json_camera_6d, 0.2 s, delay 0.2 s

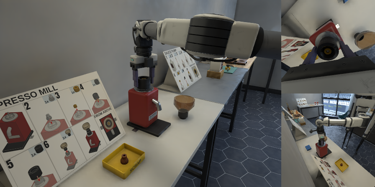R 14 -49 807, 1 93 37, 82 -22 53, 72. Camera 471, -1 -93 -38
{"arm": {"position": [0.014, -0.049, 0.807], "rotation": [-0.570, -0.304, 0.763, 0.821, -0.217, 0.528], "gripper": 0.072}}

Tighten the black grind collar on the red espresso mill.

{"arm": {"position": [0.014, -0.049, 0.807], "rotation": [-0.994, -0.036, 0.104, 0.110, -0.374, 0.921], "gripper": 0.072}}
